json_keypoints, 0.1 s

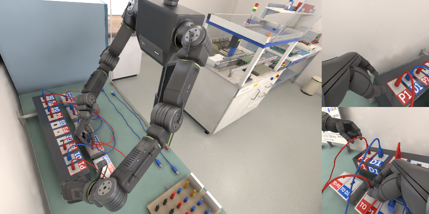R 479 123 81, -25 70 -67, 96 27 -8, 0, tips 13 29 104, 14 46 105, 6 37 56, -8 35 50, -18 34 45. L 591 274 131, -16 -73 -67, -98 21 1, 13, tips 13 -21 104, 13 -58 106, 6 -37 62, -8 -33 56, -18 -32 50. Base. Camera 611 612 743, -56 -53 -64, -77 61 18
{"right": {"points": [508.7, 38.7, 161.1, 469.2, 120.1, 81.6, 488.4, 125.4, 80.0], "thumb": [12.6, 29.4, 104.3], "index": [13.9, 46.2, 105.2], "middle": [5.6, 37.0, 56.4], "ring": [-8.3, 35.1, 49.8], "little": [-17.7, 33.8, 45.4]}, "left": {"points": [610.0, 361.0, 211.2, 574.6, 277.4, 130.9, 607.3, 270.4, 130.7], "thumb": [12.9, -21.2, 104.5], "index": [12.7, -57.9, 105.5], "middle": [5.7, -36.6, 61.7], "ring": [-8.4, -33.5, 55.7], "little": [-18.0, -32.4, 50.1]}, "base": [0.0, 0.0, 0.000]}

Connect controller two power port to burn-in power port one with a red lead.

{"right": {"points": [508.0, 39.1, 157.0, 468.2, 120.4, 77.5, 487.9, 125.8, 75.8], "thumb": [13.6, 34.1, 103.1], "index": [14.7, 40.7, 103.3], "middle": [5.6, 36.9, 55.9], "ring": [-8.4, 34.7, 49.9], "little": [-17.3, 33.9, 45.4]}, "left": {"points": [610.0, 360.7, 211.0, 574.6, 277.1, 130.8, 607.3, 270.1, 130.6], "thumb": [13.4, -21.2, 104.4], "index": [13.3, -57.4, 105.6], "middle": [5.7, -36.6, 61.9], "ring": [-8.5, -33.4, 55.6], "little": [-17.8, -32.4, 50.2]}}
